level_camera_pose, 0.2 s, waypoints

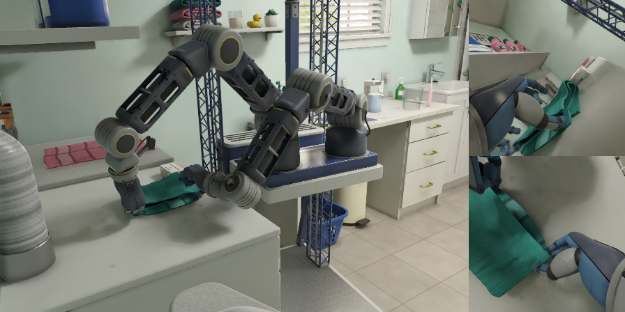R -278 389 844, -37 61 70, 40 79 -47, 8, tips 12 25 104, 13 54 105, 6 37 62, -8 34 55. L -146 389 936, -54 67 51, 49 74 -46, 38, tips 15 -5 104, 12 -76 105, 5 -37 62, -8 -34 55. Camera 427, -1 31 95, 100 5 0
R430597461463561570540579453008t500500500i500500500m500500500r500500500 L464597484446567551549574454038t500500500i500500500m500500500r500500500

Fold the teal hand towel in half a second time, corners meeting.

R432597459463561570540579453008i500499500 L464598484445567551549575455043t498505500m499500500r499500500
